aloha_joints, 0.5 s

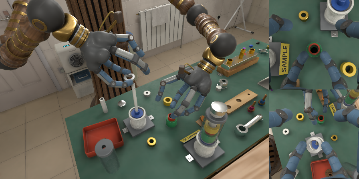R joints 36 57 -62 104 79 -82 109, 710 13 282, 11 67 -74, 61 -63 -48, 86, tips 0 -70 179, 66 0 179, 0 36 179, -36 -1 179. L joints 49 53 -74 85 85 -74 79, 768 149 101, 12 -66 -74, -61 -64 48, 82, tips 0 70 179, 70 0 179, 0 -32 179, -32 0 179. Torso joints 397. Base. Camera 1146 -83 601, -73 16 -67, 30 95 -10
[0.863, 0.923, -1.296, 1.475, 1.490, -1.284, 1.380, 0.42, 0.000, 0.070, 0.179, 0.070, 0.000, 0.179, 0.000, -0.032, 0.179, -0.032, 0.000, 0.179, 0.625, 0.987, -1.088, 1.807, 1.374, -1.438, 1.910, 0.44, 0.000, -0.070, 0.179, 0.066, 0.000, 0.179, 0.000, 0.036, 0.179, -0.036, -0.001, 0.179, 0.397, 0.000, 0.000, 0.000]

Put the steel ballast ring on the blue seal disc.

[0.863, 0.924, -1.296, 1.476, 1.489, -1.285, 1.381, 0.42, 0.000, 0.070, 0.179, 0.069, 0.000, 0.179, 0.000, -0.032, 0.179, -0.033, 0.000, 0.179, 0.613, 0.973, -1.100, 1.770, 1.350, -1.413, 1.879, 0.36, 0.000, -0.070, 0.178, 0.066, 0.000, 0.180, -0.003, 0.031, 0.178, -0.031, 0.002, 0.178, 0.397, 0.000, 0.000, 0.000]
